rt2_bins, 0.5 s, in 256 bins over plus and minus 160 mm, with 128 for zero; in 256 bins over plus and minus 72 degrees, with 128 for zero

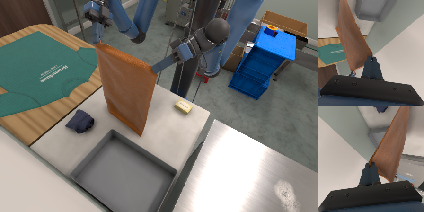R 539 -212 425, 70 44 -56, -71 35 -61, 3. L 541 52 429, 61 -57 -55, 77 29 56, 3. Base. Camera 932 242 800, -56 -22 -80, -50 86 11

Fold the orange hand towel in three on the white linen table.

0 64 129 62 117 147 127 255 64 127 62 151 145 132 252 128 128 128
